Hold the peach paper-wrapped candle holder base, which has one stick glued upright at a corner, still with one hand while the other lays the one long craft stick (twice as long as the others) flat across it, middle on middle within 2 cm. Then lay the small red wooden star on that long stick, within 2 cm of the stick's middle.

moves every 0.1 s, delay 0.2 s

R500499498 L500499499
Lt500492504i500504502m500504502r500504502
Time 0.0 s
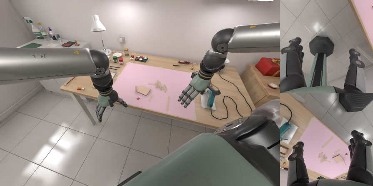C548 R572616346500600500412500452126t500425645i523574647m500574647r477574647e619515295 L464623330501600499588500548126t500576645i523426647m500426647r477426647e415524281

Lt500462511i500514506m500514506r500514506
L499499498t500429507i500537510m500537510r500537510
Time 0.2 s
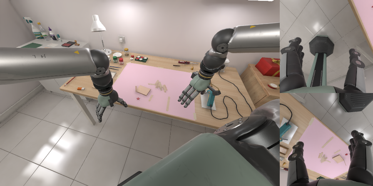C548 R572616346500600500412500452126t500425645i523574647m500574647r477574647e619515295 L464623330501600499588500548126t500576645i523426647m500426647r477426647e415524281

Lt500404490i500558507m500558507r500558507
Lt500413476i500546504m500546504r500546504
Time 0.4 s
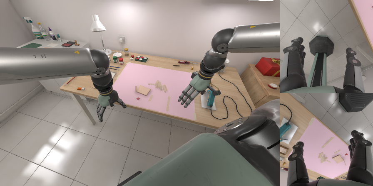C548 R572616346500600500412499452126t500425645i523574647m500574647r477574647e619515295 L464623330501600499588500548109t500560652i523433650m500433650r477433650e415524281

hold
Lt500475486
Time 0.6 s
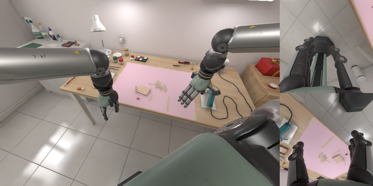C548 R572616346500600500412500452126t500425645i523574647m500574647r477574647e619515295 L464623330501600499588500548020t500505653i523467657m500467657r477467657e415524281

Lt500491495i500509498m500517498r500509498
Lt500495495i500511491m500525489r500511491
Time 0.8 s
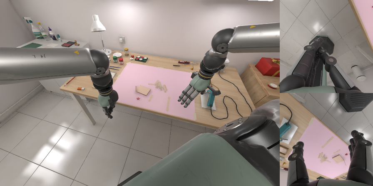C548 R572616346500600500412500452126t500425645i523574647m500574647r477574647e619515295 L464623330501600499588500548000t500481644i523483656m500470658r477483656e415524281

Lt500509501i500509474m500523473r500509474
Lt500516499i500503459m500519457r500503459
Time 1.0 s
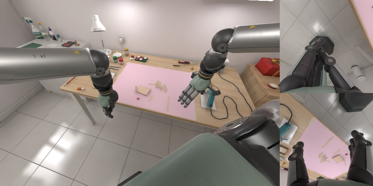C548 R572616346500600500412499452126t500425645i523574647m500574647r477574647e619515295 L464623330501600499588500548000t500482644i523488655m500471657r477488655e415524281

Lt500519500i500492463m500514460r500492463
Lm500514468
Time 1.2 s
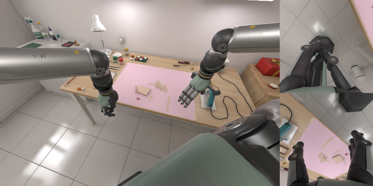C548 R572616346500600500412499452126t500425645i523574647m500574647r477574647e619515295 L464623330501600499588500548000t500483643i523499639m500474649r477499639e415524281

Li500493492r500493492
Lt500504500i500497497r500497497
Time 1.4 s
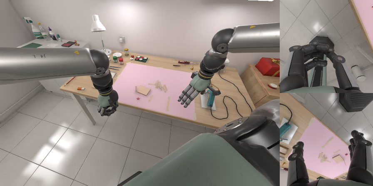C548 R572616346500600500412499452126t500425645i523574647m500574647r477574647e619515295 L464623330501600499588500548000t500496644i523494613m500488620r477494613e415524281

Lt500500499m500500496
Ri500503499r500503499 Lm500501496
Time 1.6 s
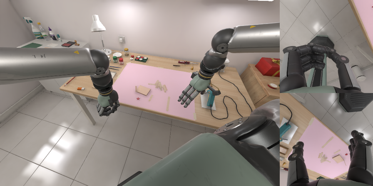C548 R572616346500600500412499452126t500425645i523574647m500574647r477574647e619515295 L464623330501600499588500548000t500500644i523490609m500487613r477490609e415524281

Ri500511495r500511495 Lt500500501
Ri500517491r500517491
Ri500521487r500521487
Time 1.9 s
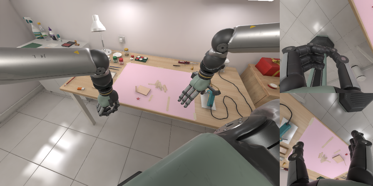C548 R572616346500600500412499452126t500425645i523574647m500574647r477574647e619515295 L464623330501600499588500548000t500501644i523489608m500487610r477489608e415524281

Ri500517489r500517489 Lt500499500m500501499
Ri500512492r500512492
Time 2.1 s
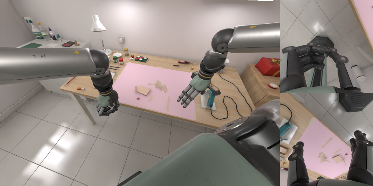C548 R572616346500600500412499452126t500425645i523583643m500574647r477583643e619515295 L464623330501600499588500548000t500501645i523489608m500488609r477489608e415524281

Ri500508494r500508494
hold
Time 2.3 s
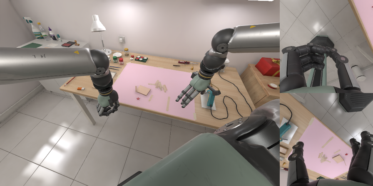C548 R572616346500600500412499452126t500424645i523595635m500574647r477595635e619515295 L464623330501600499588500548000t500501645i523489608m500488609r477489608e415524281

hold
hold
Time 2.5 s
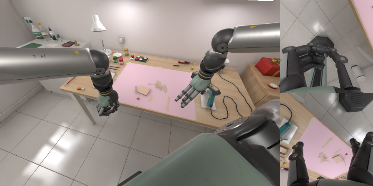C548 R572616346500600500412499452126t500424645i523602630m500574647r477602630e619515295 L464623330501600499588500548000t500500645i523489608m500489608r477489608e415524281

R500499499500501500500
R500500500500502501500
R500501501501503502500e504507500
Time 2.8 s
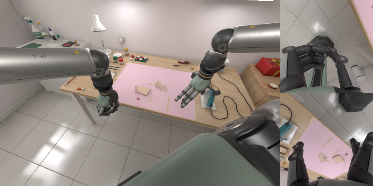C548 R572616346500600500412499452126t500424645i523603629m500574647r477603629e619515295 L464623330501600499588500548000t500500645i523489608m500489608r477489608e415524281

R501501501501504502500
R502502501500505503500e506511499
